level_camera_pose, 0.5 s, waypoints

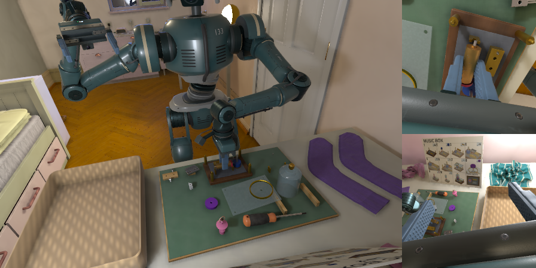R -297 124 619, 47 43 -77, -85 -1 -52, 110. L 45 527 607, 0 100 0, -23 0 97, 18. Base. Camera 590, -4 55 84, 100 7 0
R426531405547543423415499448110 L511632402500600500477500597018 B500500500

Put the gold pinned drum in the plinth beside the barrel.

L511634402500600500476500597012 B501499500
